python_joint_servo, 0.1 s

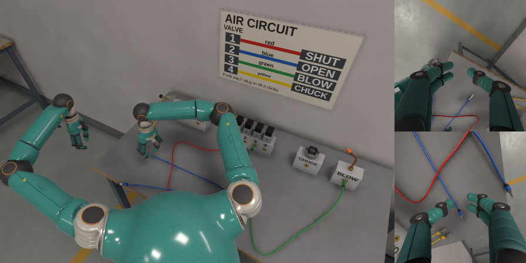R joints 124 32 -76 89 104 -90 -37, 452 66 117, 0 2 -100, -51 86 2, 24, tips 0 -21 146, 12 20 147, -12 20 147. L joints 103 81 -63 86 -81 101 18, 540 360 143, 0 0 -100, 97 -23 0, 25, tips 0 21 146, 12 -20 147, -12 -20 147. Torso joints 413. Base. Camera -315 -50 1015, 68 -8 -72, -16 -99 -4
right.servo_j([2.161, 0.557, -1.331, 1.548, 1.807, -1.568, -0.646])
right.gripper.move(0.024)
right.move_thumb(0.000, -0.021, 0.146)
right.move_index(0.012, 0.020, 0.147)
right.move_middle(-0.012, 0.020, 0.147)
left.servo_j([1.806, 1.408, -1.104, 1.502, -1.418, 1.762, 0.314])
left.gripper.move(0.025)
left.move_thumb(0.000, 0.021, 0.146)
left.move_index(0.012, -0.020, 0.147)
left.move_middle(-0.012, -0.020, 0.147)
torso.move(0.413)
base.move(0.000, 0.000, 0.000)

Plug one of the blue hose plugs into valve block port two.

right.servo_j([2.167, 0.436, -1.309, 1.505, 1.789, -1.565, -0.859])
right.gripper.move(0.025)
left.servo_j([1.804, 1.408, -1.104, 1.502, -1.418, 1.760, 0.313])
left.move_thumb(0.000, 0.022, 0.146)
